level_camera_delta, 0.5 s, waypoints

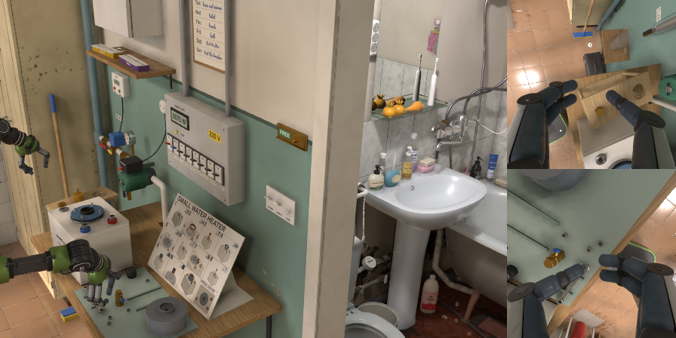R -463 1108 1489, 8 99 8, -30 10 -95, 19, tips 0 -19 129, 12 18 131, -12 17 131. L -866 911 2089, 11 94 33, 91 -22 35, 42, tips 0 30 146, 12 -28 146, -12 -29 147. Base. Camera 1207, 0 40 92, 100 -1 0

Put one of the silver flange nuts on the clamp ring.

R505546489492514510501t500500500i500500500m500500499 L500500500500500500501t500500499i500499500m500499500 B500500500
